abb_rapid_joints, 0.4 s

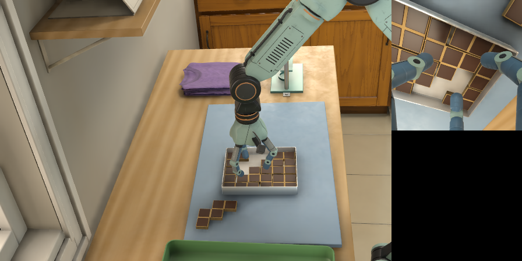R joints -13 25 107 -3 41 14, 454 105 943, 0 -1 -100, 100 2 0, 64, tips 0 -40 147, 35 20 147, -35 20 147. Torso joints 288. Base. Camera 201 1163 1868, 28 -76 -59, -96 -27 -12
MoveAbsJ [-12.9,25.5,106.7,-2.9,41.1,13.9], vmax, fine, tool0;
g_MoveTo 64.0;
Set_thumb [0.0,-39.8,146.6];
Set_index [35.1,20.1,146.7];
Set_middle [-34.6,19.8,146.7];
Set_torso [287.9];
Set_base [0.0,0.0,0.0];

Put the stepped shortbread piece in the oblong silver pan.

MoveAbsJ [-19.9,35.0,88.9,-3.2,49.3,42.1], vmax, fine, tool0;
g_MoveTo 64.5;
Set_thumb [0.0,-40.4,146.5];
Set_index [35.0,20.0,146.0];
Set_middle [-34.9,19.8,146.6];
Set_base [-0.1,0.0,0.0];
